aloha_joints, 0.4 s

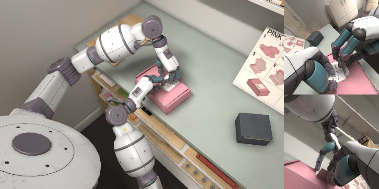R joints 58 -1 -61 112 -60 -79 57, 676 196 909, 82 -7 -57, 57 -6 82, 6, tips 22 42 154, 30 68 154, 6 69 154. L joints 89 43 -44 93 91 -91 -49, 741 210 891, -1 9 -100, -1 100 9, 18, tips 21 -38 153, 30 -75 154, 6 -78 154. Torso joints 352. Base. Camera 209 -253 1780, 36 44 -82, 71 -70 -7
[1.555, 0.754, -0.761, 1.625, 1.592, -1.593, -0.847, 0.15, 0.021, -0.038, 0.153, 0.030, -0.075, 0.154, 0.006, -0.078, 0.154, 1.004, -0.021, -1.072, 1.951, -1.056, -1.385, 1.003, 0.05, 0.022, 0.042, 0.154, 0.030, 0.068, 0.154, 0.006, 0.069, 0.154, 0.352, 0.000, 0.000, 0.000]

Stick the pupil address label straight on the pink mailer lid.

[1.546, 0.755, -0.772, 1.624, 1.573, -1.587, -0.855, 0.22, 0.021, -0.037, 0.153, 0.030, -0.089, 0.157, 0.006, -0.081, 0.156, 1.007, -0.029, -1.076, 1.972, -1.053, -1.402, 0.978, 0.17, 0.021, 0.037, 0.153, 0.030, 0.078, 0.155, 0.006, 0.078, 0.155, 0.351, 0.000, 0.000, 0.000]
